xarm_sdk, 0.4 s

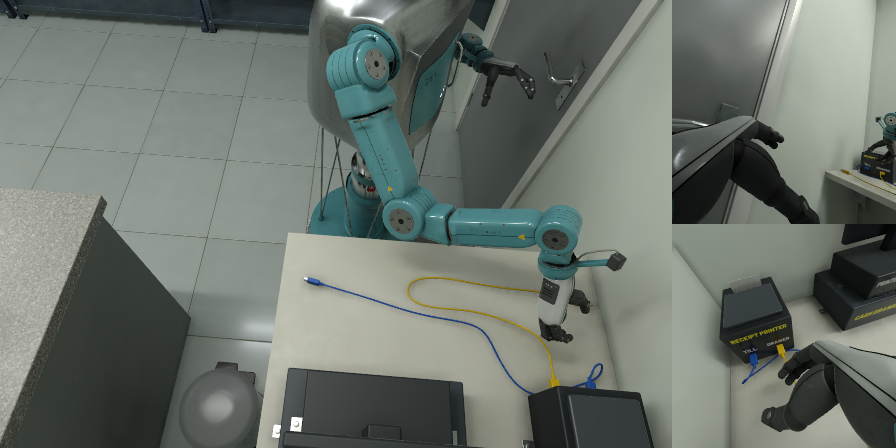R 636 -341 119, 66 29 -69, -7 -89 -45, 47, tips 15 16 125, 21 78 126, 5 78 125. L 278 192 79, 52 -80 -30, -80 -32 -51, 96, tips 15 12 123, 21 -106 124, 4 -106 125. Base. Camera 378 -822 936, -26 42 -87, 82 57 3
right.set_servo_cartesian([636.0, -340.6, 119.1, -147.2, -34.5, -24.5])
right.set_gripper_position(414)
right.move_thumb(14.9, 15.9, 124.8)
right.move_index(21.0, 77.7, 125.7)
right.move_middle(4.6, 77.6, 125.4)
left.set_servo_cartesian([278.3, 192.0, 78.6, -120.4, -53.5, -122.0])
left.set_gripper_position(850)
left.move_thumb(15.1, 11.9, 123.1)
left.move_index(21.2, -105.6, 124.2)
left.move_middle(4.1, -106.2, 125.3)
base.move(0.0, 0.0, 0.0)

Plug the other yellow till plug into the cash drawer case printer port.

right.set_servo_cartesian([643.5, -299.4, 116.2, -162.2, -33.7, -3.1])
right.set_gripper_position(416)
right.move_thumb(15.0, 15.7, 124.8)
right.move_index(21.0, 77.9, 125.7)
right.move_middle(4.5, 77.7, 125.4)
left.set_servo_cartesian([278.4, 192.1, 78.5, -120.4, -53.5, -122.0])
base.move(-0.1, 0.0, 0.0)
